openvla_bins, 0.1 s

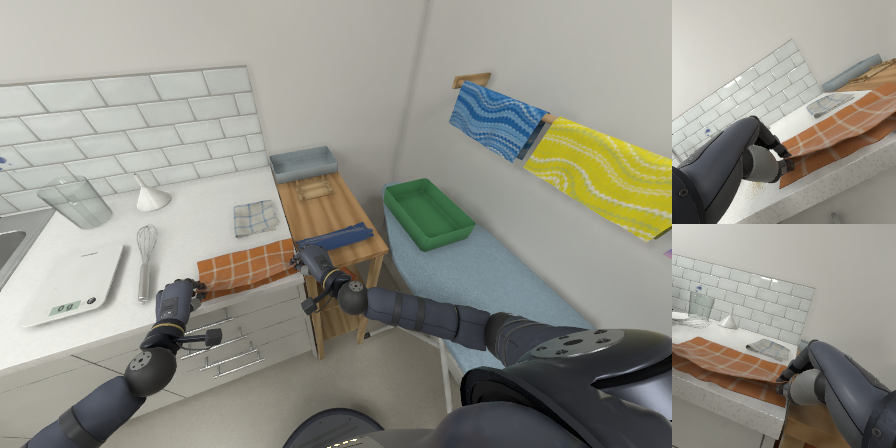R -121 111 669, -63 23 74, -26 -96 7, 0, tips 11 41 125, 17 49 125, 6 45 63, -10 43 56, -22 41 51. L -348 170 612, -7 9 99, 26 96 -7, 0, tips 15 -39 125, 17 -52 126, 6 -45 63, -10 -43 56, -22 -41 51. Base. Head -20 46. Camera 1493, 0 -70 -72

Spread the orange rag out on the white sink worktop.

128 128 128 128 128 128 0 128 127 128 127 129 128 128 128 128 128 128 128 128 128 128 128 127 128 128 128 128 0 128 128 128 128 128 128 128 128 128 128 128 128 128 128 128 128 128 128 128 128
